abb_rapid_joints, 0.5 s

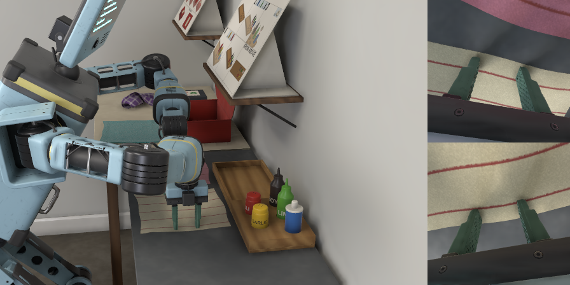R joints 127 48 -109 120 87 -76 -20, 436 -209 13, -1 0 -100, 100 2 -1, 49. L joints 129 13 -109 105 -87 72 2, 429 12 13, 0 1 -100, 100 2 0, 50. Torso joints 352. Base. Camera 258 -1633 798, 16 92 -35, 99 -17 1
T_ROB_R: MoveAbsJ [126.9,48.4,-108.8,120.2,86.7,-75.7,-19.7], vmax, fine, tool0;
T_ROB_R: g_MoveTo 49.0;
T_ROB_L: MoveAbsJ [128.9,13.2,-109.5,105.5,-86.8,71.7,1.6], vmax, fine, tool0;
T_ROB_L: g_MoveTo 50.1;
Set_torso [352.4];
Set_base [0.0,0.0,0.0];

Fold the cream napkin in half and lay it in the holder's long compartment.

T_ROB_R: MoveAbsJ [126.5,48.5,-108.9,120.0,86.4,-75.2,-19.9], vmax, fine, tool0;
T_ROB_R: g_MoveTo 39.5;
T_ROB_L: MoveAbsJ [128.5,13.1,-109.8,105.3,-87.4,71.3,1.1], vmax, fine, tool0;
T_ROB_L: g_MoveTo 40.2;
Set_base [-0.2,0.0,0.0];
